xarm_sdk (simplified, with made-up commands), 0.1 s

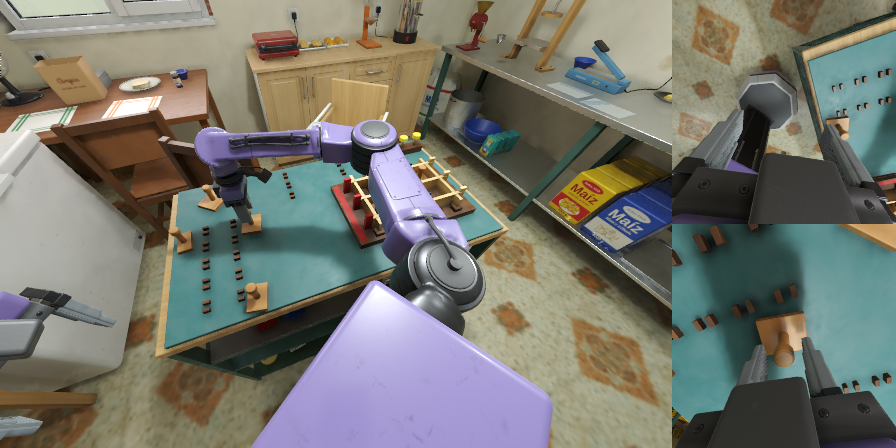R 563 -242 75, 0 0 -100, 76 -65 0, 42. L 370 110 250, 0 0 -100, 48 -88 0, 94. Base. Head -52 52. Camera 97 -60 560, 38 -49 -78, -79 -61 0
right.set_servo_cartesian([563.0, -241.5, 74.6, 179.9, 0.1, 49.5])
right.set_gripper_position(382)
left.set_servo_cartesian([370.2, 110.4, 250.5, -180.0, 0.0, 28.7])
left.set_gripper_position(850)
base.move(0.0, 0.0, 0.0)
head.move(-52.4, 51.6)

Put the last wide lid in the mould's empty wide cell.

right.set_servo_cartesian([563.2, -241.6, 72.4, 179.8, 0.1, 49.5])
left.set_servo_cartesian([370.0, 110.4, 250.5, -180.0, 0.0, 28.7])
